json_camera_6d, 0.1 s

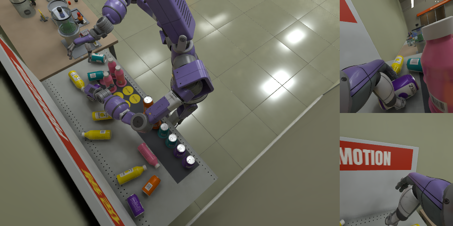R -483 -294 1104, -27 86 43, -91 -8 -41, 77, tips 15 1 125, 21 93 125, 4 93 126, -12 93 122. L -490 -139 1326, -21 9 97, 86 49 14, 53, tips 16 -11 125, 21 -79 126, 4 -78 126, -13 -77 122. Base. Camera 1214, 7 -42 -90
{"right": {"position": [-0.483, -0.294, 1.104], "rotation": [0.313, 0.500, -0.807, -0.910, -0.085, -0.406], "gripper": 0.077, "thumb": [0.015, 0.001, 0.125], "index": [0.021, 0.093, 0.125], "middle": [0.004, 0.093, 0.126], "ring": [-0.012, 0.093, 0.122]}, "left": {"position": [-0.490, -0.139, 1.326], "rotation": [0.464, -0.867, 0.181, 0.861, 0.490, 0.137], "gripper": 0.053, "thumb": [0.016, -0.011, 0.125], "index": [0.021, -0.079, 0.126], "middle": [0.004, -0.078, 0.126], "ring": [-0.013, -0.077, 0.122]}, "base": [0.000, 0.000, 0.000]}

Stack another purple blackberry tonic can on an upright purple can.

{"right": {"position": [-0.484, -0.294, 1.104], "rotation": [0.313, 0.500, -0.807, -0.910, -0.085, -0.406], "gripper": 0.077, "thumb": [0.015, 0.001, 0.125], "index": [0.021, 0.093, 0.125], "middle": [0.004, 0.093, 0.126], "ring": [-0.012, 0.093, 0.122]}, "left": {"position": [-0.489, -0.136, 1.331], "rotation": [0.463, -0.868, 0.181, 0.863, 0.488, 0.134], "gripper": 0.039, "thumb": [0.015, -0.023, 0.124], "index": [0.021, -0.076, 0.125], "middle": [0.004, -0.077, 0.125], "ring": [-0.013, -0.076, 0.122]}, "base": [0.000, 0.000, 0.000]}
